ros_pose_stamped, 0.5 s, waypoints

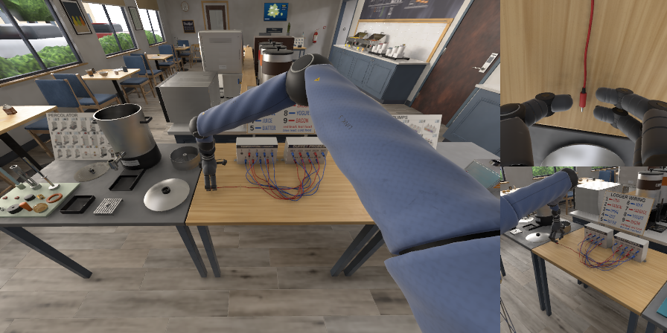R 801 204 37, 0 3 -100, -99 -13 -1, 30, tips 0 -27 159, 15 26 160, -15 26 160. Base. Camera 144 -1 710, 77 0 -64, 0 -100 0
pose: {position: {x: 0.8011, y: 0.2038, z: 0.0368}, orientation: {x: -0.750, y: 0.661, z: 0.010, w: 0.013}}
gripper: {position: 0.0304}
thumb: {thumb_x: 0.0000, thumb_y: -0.0271, thumb_z: 0.1588}
index: {index_x: 0.0152, index_y: 0.0259, index_z: 0.1599}
middle: {middle_x: -0.0152, middle_y: 0.0257, middle_z: 0.1601}
base: {forward: 0.0000, left: 0.0000, turn_left: 0.000}

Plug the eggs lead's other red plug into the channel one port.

pose: {position: {x: 0.8000, y: 0.2049, z: 0.0303}, orientation: {x: -0.749, y: 0.662, z: 0.010, w: 0.015}}
gripper: {position: 0.0300}
thumb: {thumb_x: 0.0000, thumb_y: -0.0273, thumb_z: 0.1589}
index: {index_x: 0.0152, index_y: 0.0260, index_z: 0.1598}
middle: {middle_x: -0.0152, middle_y: 0.0258, middle_z: 0.1600}
base: {forward: 0.0002, left: 0.0007, turn_left: 0.000}
